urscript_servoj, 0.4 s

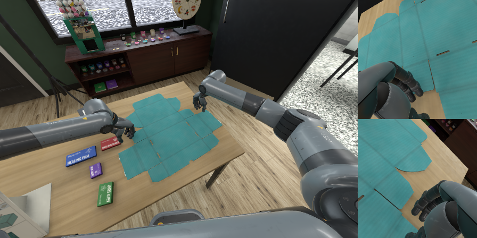R joints 54 44 -58 75 67 -63 8, 665 -191 52, -25 -14 -96, 82 49 -29, 30, tips 17 23 123, 26 70 125, 6 70 125, -15 71 121. L joints 53 75 -76 117 69 -52 17, 500 225 49, -25 23 -94, -70 63 34, 30, tips 17 -24 123, 26 -70 125, 6 -70 125, -15 -70 121. Torso joints 672. Base. Head -6 50. Camera 127 -7 622, 63 -6 -77, -10 -100 0
servoj([0.9423, 0.7652, -1.0075, 1.3149, 1.1657, -1.1040, 0.1398]) # right
rq_move(175) # right
set_thumb([0.017, 0.023, 0.123]) # right
set_index([0.026, 0.070, 0.125]) # right
set_middle([0.006, 0.070, 0.125]) # right
set_ring([-0.015, 0.071, 0.121]) # right
servoj([0.9230, 1.3088, -1.3213, 2.0408, 1.2066, -0.9070, 0.2881]) # left
rq_move(175) # left
set_thumb([0.017, -0.024, 0.123]) # left
set_index([0.026, -0.070, 0.125]) # left
set_middle([0.006, -0.070, 0.125]) # left
set_ring([-0.015, -0.070, 0.121]) # left
set_torso([0.672])
set_base([0.000, 0.000, 0.0000])
set_head([-0.0979, 0.8805])

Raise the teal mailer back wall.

servoj([0.9377, 0.6932, -1.0321, 1.1988, 1.1425, -1.0426, 0.0953]) # right
rq_move(176) # right
set_index([0.025, 0.070, 0.125]) # right
set_middle([0.006, 0.071, 0.125]) # right
servoj([0.8826, 1.2764, -1.3468, 1.9865, 1.1790, -0.8698, 0.2462]) # left
rq_move(174) # left
set_index([0.025, -0.070, 0.124]) # left
set_middle([0.006, -0.071, 0.125]) # left
set_base([0.000, 0.000, -0.0005])
